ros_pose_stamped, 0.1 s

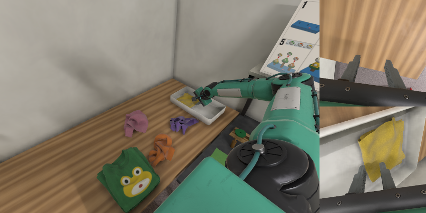R 541 -786 806, 55 -21 -81, 83 0 56, 28. L 565 323 938, 0 0 -100, -100 -9 0, 50. Base. Head -43 40. Camera 117 -59 1441, 56 -52 -65, -68 -73 0
right_pose: {position: {x: 0.5412, y: -0.7864, z: 0.8058}, orientation: {x: 0.695, y: 0.650, z: 0.135, w: 0.277}}
right_gripper: {position: 0.0282}
left_pose: {position: {x: 0.5653, y: 0.3229, z: 0.9378}, orientation: {x: 0.738, y: -0.675, z: 0.000, w: 0.001}}
left_gripper: {position: 0.0500}
base: {forward: 0.0000, left: 0.0000, turn_left: 0.000}
head: {pan: -0.749, tilt: 0.699}

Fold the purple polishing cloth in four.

right_pose: {position: {x: 0.5311, y: -0.7848, z: 0.8225}, orientation: {x: 0.697, y: 0.658, z: 0.113, w: 0.261}}
left_pose: {position: {x: 0.5652, y: 0.3230, z: 0.9379}, orientation: {x: 0.738, y: -0.675, z: 0.000, w: 0.002}}
